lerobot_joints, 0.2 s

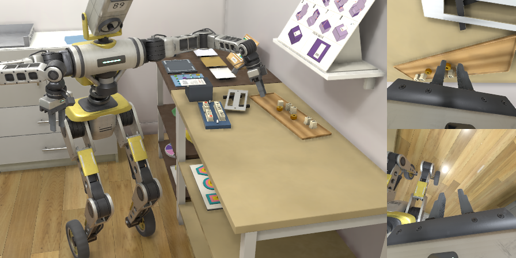R joints 114 77 -102 136 -73 101 -148, 270 -282 103, -12 -6 -99, 47 -88 0, 30. L joints 99 105 -93 102 -104 76 42, 348 594 78, 32 23 -92, -67 74 -5, 26. Torso joints 298. Base. Camera 1723 -636 792, -76 48 -44, 53 85 1
{"right_j1.pos": 114.2, "right_j2.pos": 76.6, "right_j3.pos": -101.7, "right_j4.pos": 136.2, "right_j5.pos": -73.4, "right_j6.pos": 100.6, "right_j7.pos": -148.3, "right_grip.pos": 27, "left_j1.pos": 98.5, "left_j2.pos": 104.6, "left_j3.pos": -93.1, "left_j4.pos": 102.3, "left_j5.pos": -103.8, "left_j6.pos": 76.0, "left_j7.pos": 41.5, "left_grip.pos": 24, "t1.pos": 297.9, "forward.pos": 0.0, "left.pos": 0.0, "turn_left.pos": 0.0}

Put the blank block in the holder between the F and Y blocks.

{"right_j1.pos": 114.2, "right_j2.pos": 76.6, "right_j3.pos": -101.7, "right_j4.pos": 136.2, "right_j5.pos": -73.5, "right_j6.pos": 100.6, "right_j7.pos": -148.3, "right_grip.pos": 27, "left_j1.pos": 100.3, "left_j2.pos": 103.3, "left_j3.pos": -95.6, "left_j4.pos": 96.4, "left_j5.pos": -104.8, "left_j6.pos": 71.8, "left_j7.pos": 46.3, "left_grip.pos": 24, "t1.pos": 298.1, "forward.pos": 0.0, "left.pos": 0.0, "turn_left.pos": 0.0}
